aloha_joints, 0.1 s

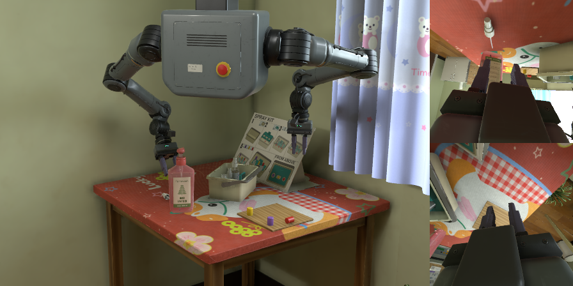R joints 77 37 -100 101 -74 -14 144, 440 -180 212, 0 0 -100, 15 -99 0, 29. L joints 47 54 -84 75 -74 22 147, 305 315 108, -45 -49 -75, 70 -72 5, 44. Torso joints 569. Base. Camera -1818 -705 815, 90 35 -24, 37 -93 0
[0.827, 0.936, -1.466, 1.305, -1.297, 0.377, 2.563, 0.47, 1.343, 0.643, -1.753, 1.757, -1.287, -0.241, 2.515, 0.31, 0.569, 0.000, 0.000, 0.000]

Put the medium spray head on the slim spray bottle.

[0.844, 0.863, -1.605, 1.092, -1.281, 0.531, 2.471, 0.47, 1.342, 0.643, -1.754, 1.755, -1.286, -0.242, 2.514, 0.31, 0.570, 0.000, 0.000, 0.000]
